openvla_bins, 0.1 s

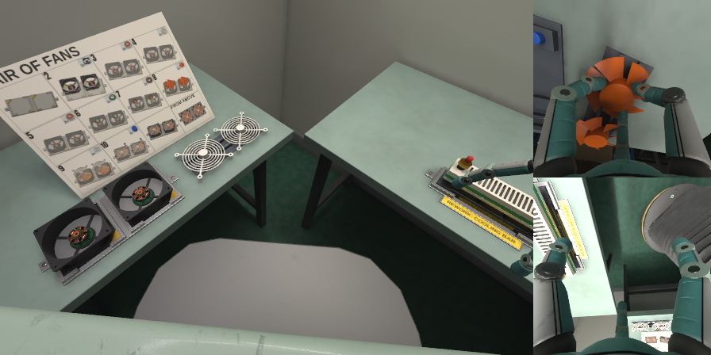R 377 60 383, 0 57 82, -99 13 -9, 142, tips 0 -82 147, 71 41 147, -71 41 147. L -692 157 508, 0 57 82, 100 -4 3, 44, tips 0 22 146, 30 -16 146, -30 -17 146. Base. Camera 543, 0 -58 -82

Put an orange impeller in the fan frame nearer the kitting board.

128 128 128 128 128 128 255 128 128 128 128 128 128 128 128 128 128 127 127 128 128 128 53 128 128 128 128 128 128 128 128 128 128 128 128
